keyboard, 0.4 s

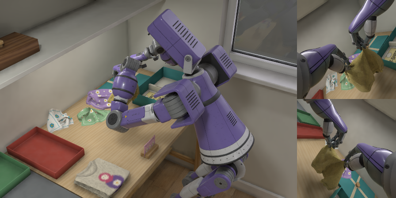R -91 1009 1782, -22 98 2, -97 -22 8, 0, tips 15 52 121, 21 63 125, 4 53 123, -12 55 121. L -152 1009 1699, -12 98 18, 52 22 -82, 0, tips 17 -44 124, 23 -57 125, 5 -54 126, -13 -50 122. Base. Camera 1281, 0 55 83, 100 0 0

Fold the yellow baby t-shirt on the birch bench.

R> d18 r15 w36 j1 L> d19 r13 w36 i1 j1
